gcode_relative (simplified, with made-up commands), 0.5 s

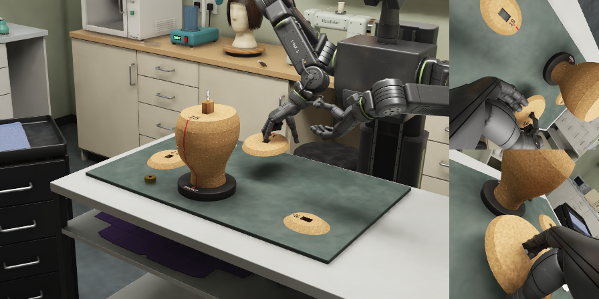R 456 -129 967, -1 0 -100, 68 -73 -1, 74, tips 13 -11 103, 18 85 106, 4 68 107, -8 33 55, -18 33 50. L 583 50 1108, -14 -99 5, -7 5 100, 45, tips 12 -11 105, 18 -69 105, 3 -69 105, -10 -69 102, -23 -70 92. Base. Camera 1923 733 1591, -76 -54 -36, -59 81 2

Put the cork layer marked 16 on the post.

T1 G91 G1 X19.5 Y19.8 Z49.6 A-0.1 B-0.6 C34.5 S74.1
T1 M100 (index) -1.3 0.5 0.0
T1 M100 (middle) 0.3 -0.9 0.2
T2 G91 G1 X0.8 Y-1.0 Z0.1 A-0.2 B-0.3 C-0.4 S45.4
